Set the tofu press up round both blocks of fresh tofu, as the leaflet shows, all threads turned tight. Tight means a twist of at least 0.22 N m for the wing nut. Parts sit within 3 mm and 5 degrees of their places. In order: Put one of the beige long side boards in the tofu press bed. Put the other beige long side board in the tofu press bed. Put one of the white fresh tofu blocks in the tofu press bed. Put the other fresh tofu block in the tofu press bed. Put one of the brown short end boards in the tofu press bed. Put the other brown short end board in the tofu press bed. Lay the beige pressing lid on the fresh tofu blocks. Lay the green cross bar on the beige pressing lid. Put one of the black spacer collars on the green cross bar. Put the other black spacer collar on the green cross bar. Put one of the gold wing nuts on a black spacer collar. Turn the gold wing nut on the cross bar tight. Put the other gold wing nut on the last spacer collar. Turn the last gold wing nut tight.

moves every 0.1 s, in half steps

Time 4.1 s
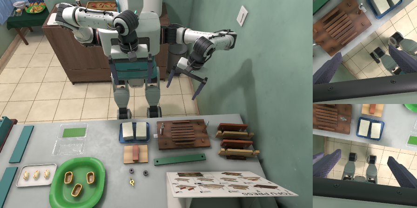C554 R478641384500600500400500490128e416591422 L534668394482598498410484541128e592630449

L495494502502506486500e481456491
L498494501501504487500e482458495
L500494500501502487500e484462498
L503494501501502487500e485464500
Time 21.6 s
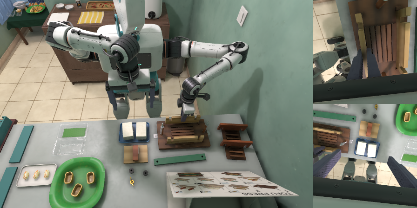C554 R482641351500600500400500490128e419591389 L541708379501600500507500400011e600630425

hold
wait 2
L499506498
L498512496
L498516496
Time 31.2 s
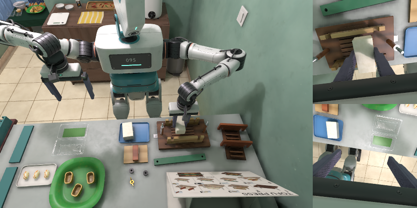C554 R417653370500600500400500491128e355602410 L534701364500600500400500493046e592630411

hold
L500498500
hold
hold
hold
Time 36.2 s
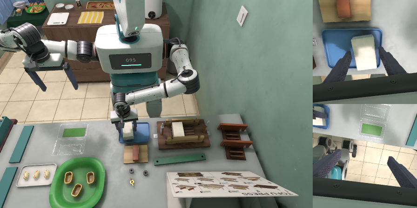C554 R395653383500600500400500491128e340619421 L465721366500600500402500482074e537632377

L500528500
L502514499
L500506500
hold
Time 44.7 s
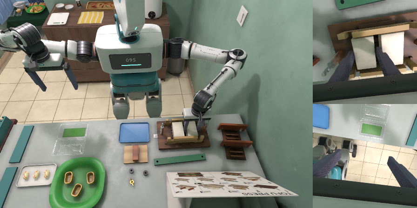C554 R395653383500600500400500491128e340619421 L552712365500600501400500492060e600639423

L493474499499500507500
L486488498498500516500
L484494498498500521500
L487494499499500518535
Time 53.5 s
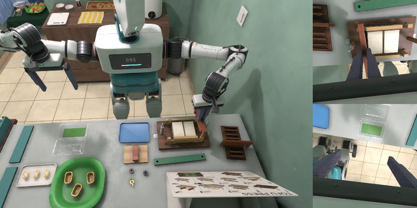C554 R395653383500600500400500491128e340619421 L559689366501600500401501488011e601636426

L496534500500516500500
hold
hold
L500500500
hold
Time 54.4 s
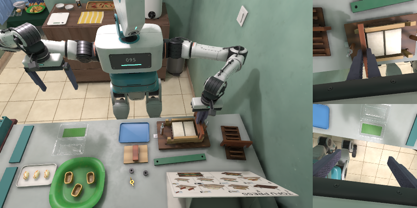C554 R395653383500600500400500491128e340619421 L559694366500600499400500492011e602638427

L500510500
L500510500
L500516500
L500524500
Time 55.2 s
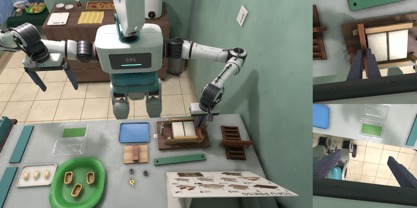C554 R395653383500600500400500491128e340619421 L559705366500600499400500492011e603641428

L500532500
L500524500
hold
L500502500
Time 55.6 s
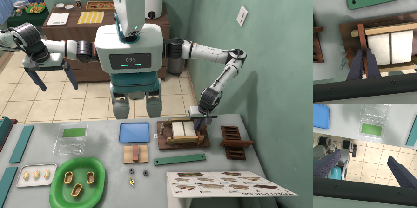C554 R395653383500600500400500491128e340619421 L559710366500600499400500492011e603643428

hold
hold
hold
L500502500500500500513
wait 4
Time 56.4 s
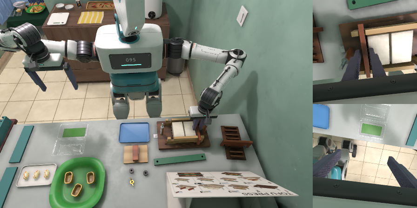C554 R395653383500600500400500491128e340619421 L559710366500600499400500492024e603643428

hold
L500498500
L500476500500494500500
L500450500500486500500
L502436499500476500503e497476499
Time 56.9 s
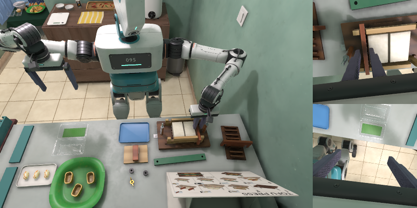C554 R395653383500600500400500491128e340619421 L559705366500600499401500487024e603642428

L505434498500468500500
L515436495500464500500
L525440493500464500500
L540454487500464500500
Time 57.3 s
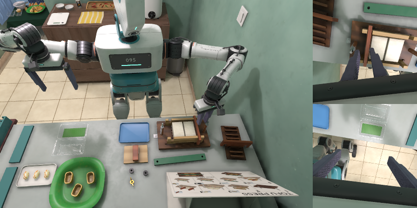C554 R395653383500600500400500490128e340619421 L563691365500600498407500462027e602637428

L553470481500462500500
L561486480500462500500
L565500478502464499500
L565508478502464499500
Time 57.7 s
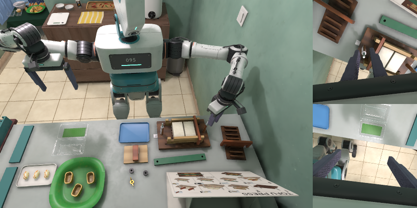C554 R395653383500600500400500491128e340619421 L575687360500600499422500438027e602637429

L565512478500462500500
L565512478500462500500
L563512479499464498500e498496496
L563514479499464498500
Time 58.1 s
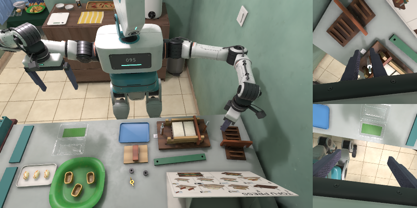C554 R395653383500600500400500491128e340619421 L589689356500600500442500418027e602638428

L563512479497464499500
L563516479500464500500
L563520479500462500500
L557530481499462498500
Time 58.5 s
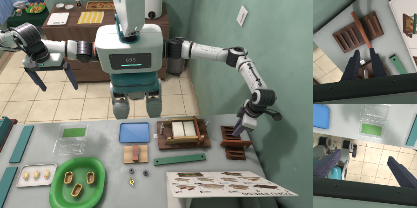C554 R395653383500600500400500491128e340619421 L603693351499600500468500405027e601638425

L551538482499464498500
L538544487499466498500
L525548491499470498500
L511532495498482501500
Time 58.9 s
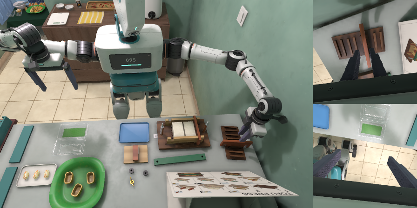C554 R395653383500600500400500491128e340619421 L611701349500600500490500400027e600641423

L504510498498494501500
L500500500
hold
hold
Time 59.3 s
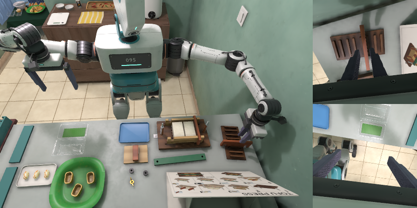C554 R395653383500600500400500491128e340619421 L612704348500600499496499400027e601641423

hold
L497522499502500499500
L495544498
L495548498e499508494
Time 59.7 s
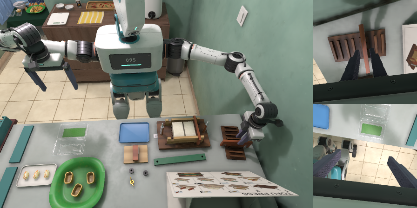C554 R395653383500600500400500491128e340619421 L611710348500600500496500400027e600643422

L497538499e500504500
L500520500
L501508502
L500500500
L500500500500500500473
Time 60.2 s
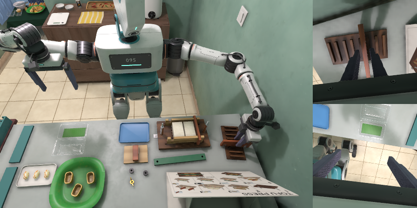C554 R395653383500600500400500490128e340619421 L611714348500600500496500400027e601644422

hold
hold
hold
hold
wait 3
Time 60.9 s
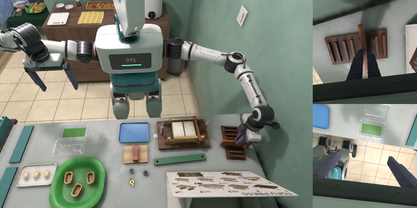C554 R395653383500600500400500491128e340619421 L611714348500600500496500400011e600644422

L500470500
L497442499500502500500
L487424501500510500500
L476424504502520499500
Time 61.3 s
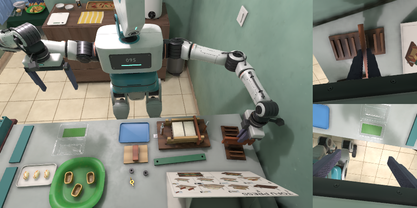C554 R395653383500600500400500491128e340619421 L610704348500600500492500400011e600641422

L456440509502528499500
L435460511500534500500
L423476514500536500500
L419484514501536502500e501488508
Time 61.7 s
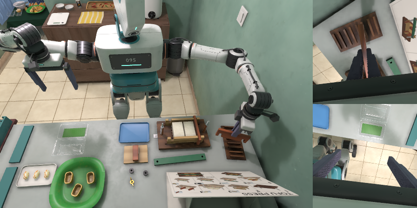C554 R395653383500600500400500491128e340619421 L597694350501600500469500405011e601639424

L417488515501536502500
L417490515501538502500
L417492515501538502500
L416492513501536502500
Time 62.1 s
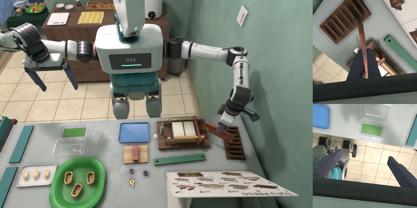C554 R395653383500600500400500491128e340619421 L579691353501600500443500418011e601637424

L417492515503536501500
L417490515503536501500
L419490514501536502500
L419492514501538502500e488488477
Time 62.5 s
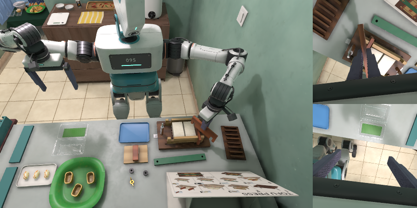C554 R395653383500600500400500491128e340619421 L561689356501600500423501436011e599636420

L419492514501538502500e483484472
L419490514500536500500e479484468
L417490515500536500500
L416492513501536502500
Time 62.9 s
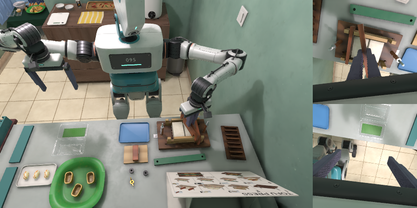C554 R395653383500600500400500491128e340619421 L543687360501600500408501460011e594632413

L417498515501536502500
L421506513501536502500
L437520511501532502500
L459530507500526500500
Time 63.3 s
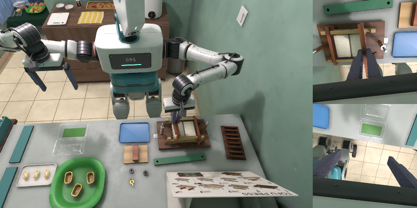C554 R395653383500600500400500491128e340618421 L527689362501600501401501486011e588632404

L480522504498514501500
hold
hold
hold
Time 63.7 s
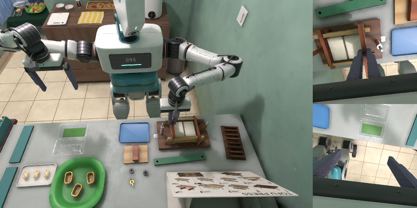C554 R395653383500600500400500491128e340619421 L524692363500600500400500492011e587633403

L502506499500502500500
L504514498e501500502
L503514501e504500505
L500510500
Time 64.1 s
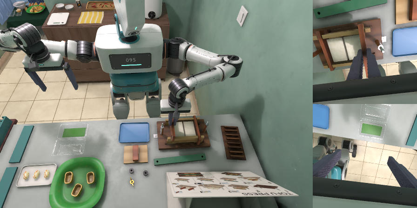C554 R395653383500600500400500491128e340619421 L525694363500600500400500493011e587633403

L500508500
L500510500
L500516500
L500526500
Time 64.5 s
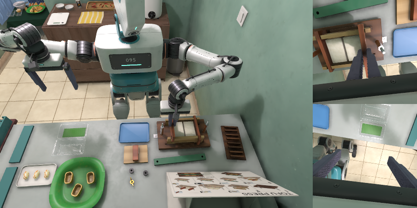C554 R395653383500600500400500491128e340619421 L525697363500600500400500493011e588634403

L500534500
L500538500
L500540500
L500538500
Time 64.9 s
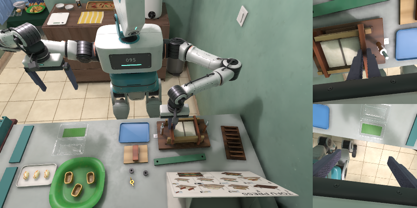C554 R395653383500600500400500491128e340619421 L525705363500600500400500493011e588638403

L501532502
L500522500
L500512500
hold
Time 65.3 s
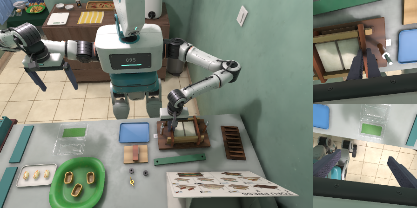C554 R395653383500600500400500491128e340619421 L525710363500600500400500493011e588640403

hold
L500500500501500502513
hold
hold
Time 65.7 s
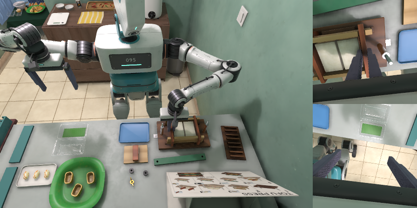C554 R395653383500600500400500491128e340619421 L524710363499600500400499493023e588641403

hold
hold
hold
L500486500500500500516
L500462500
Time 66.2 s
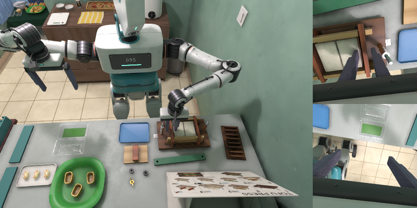C554 R395653383500600500400500491128e340619421 L525709363500600500400500493040e588640403

L500434500e496468502
L500414500e495458502
L493406494e484456494
L479410487e472458482
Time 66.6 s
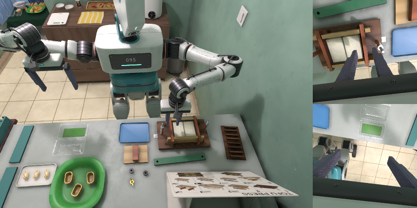C554 R395653383500600500400500491128e340619421 L524692362499600500400499493040e587632403

L458424475e454460466
L435446461e437466451
L420466452e422476443
L416478448e414480444
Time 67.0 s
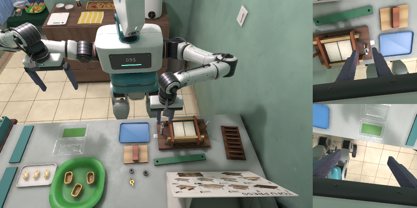C554 R395653383500600500400500491128e340618421 L511679355500600500400500493040e574625394

L416482448e413484451
L414482449e410484459
L414488449e405488463
L415498446e403494469
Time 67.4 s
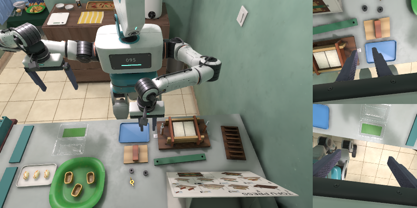C554 R395653383500600500400500491128e340619421 L492675344500600501400500493040e554622384

L423522451
L439554461
L460582474
L481598487
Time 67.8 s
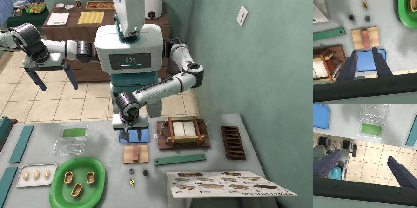C554 R395653383500600500400500491128e340619421 L479685335500600501400500493040e539627379

L496600495
L500598500e510540493
L500586500500500500500
L500568500
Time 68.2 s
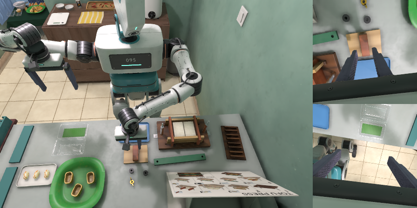C554 R395653383500600500400500491128e340619421 L478706335500600501400500493040e540636377

L500544500
L502520499
L502504499
hold
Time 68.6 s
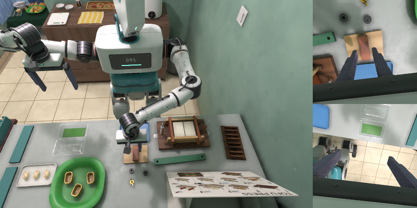C554 R395653383500600500400500491128e340619421 L478712335500600500400500493040e540640377

hold
L500526500
L500552500498498501500
L500560500
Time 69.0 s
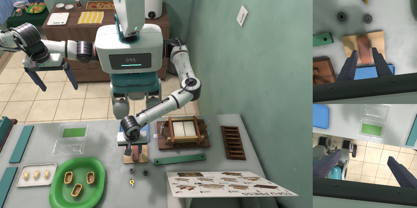C554 R395653383500600500400500491128e340619421 L478719335500600500400500492040e541643377

L500548500
L498526501
L500508500
hold
L500500500500500500460
hold
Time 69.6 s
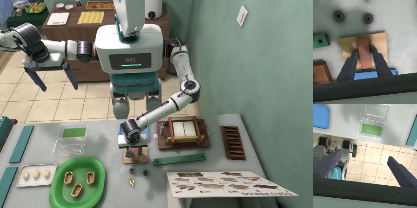C554 R395653383500600500400500491128e340619421 L478724335500600500400500492040e540646376

hold
hold
hold
hold
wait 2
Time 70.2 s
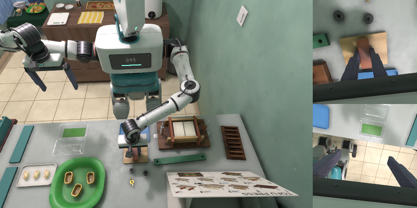C554 R395653383500600500400500491128e340619421 L478724335500600500400500492027e540646376

L500472500
L500442500e500466500
L500416500e498454501
L500404500e497450503
